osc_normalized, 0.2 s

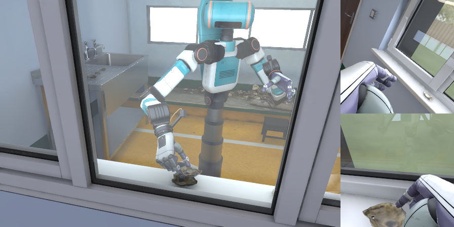R 536 -605 986, 48 41 -78, 62 -78 -3, 25, tips 15 14 122, 14 75 123, 7 32 70, -8 29 64, -17 31 57. L 434 -41 1129, 28 -87 -40, -95 -31 -1, 93, tips 15 10 122, 21 -103 119, 4 -105 123, -13 -106 119, -28 -101 98. Camera 1101 -1013 1503, -78 48 -41, 52 85 1

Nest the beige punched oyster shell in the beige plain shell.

[-0.034, -0.043, -0.048, -0.004, -0.003, -0.008, 0.78, 0.000, 0.000, 0.000, 0.000, 0.000, 0.000, 0.000, 0.000, 0.000, 0.000, 0.000, 0.000, 0.000, 0.000, 0.000, 0.000, -0.001, 0.000, 0.000, 0.000, 0.000, -1.00, 0.000, 0.000, 0.000, 0.000, 0.000, 0.000, 0.000, 0.000, 0.000, 0.000, 0.000, 0.000, 0.000, 0.000, 0.000]
